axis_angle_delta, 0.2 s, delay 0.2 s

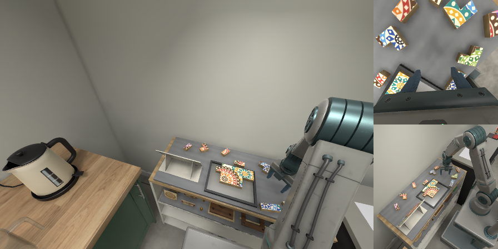R 467 -159 899, 0 0 -100, -77 -64 0, 71. Base. Camera 6 174 1555, 75 22 -62, 28 -96 0

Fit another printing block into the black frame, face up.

position: 1.3 -11.4 -0.4; rotation: -0.01 0.00 1.00 27.0
base: 0.0 0.0 0.0
